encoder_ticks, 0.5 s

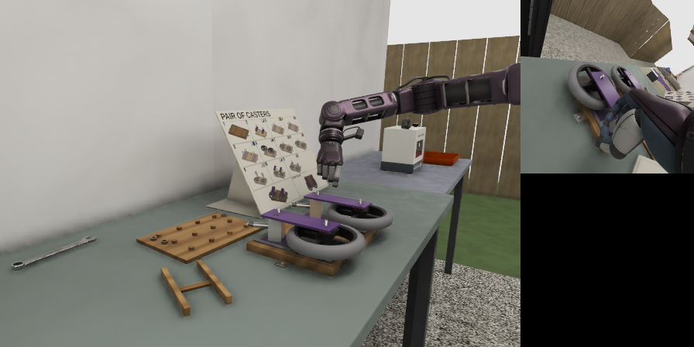R joints 81 47 -94 75 124 -70 -83, 507 -180 83, 0 0 -100, -19 98 0, 3, tips 15 27 90, 15 48 92, 5 38 54, -8 35 48, -18 34 44. Torso joints 660. Base. Camera 371 726 307, 34 -92 -21, -94 -35 1
2973,2584,981,2902,3463,1249,1103,3,15,27,90,15,48,92,5,38,54,-8,35,48,-18,34,44,660,0,0,2048

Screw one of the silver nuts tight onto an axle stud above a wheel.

2977,2587,987,2907,3461,1241,1111,1,15,31,89,16,44,90,5,38,54,-9,34,49,-18,34,44,643,0,0,2048
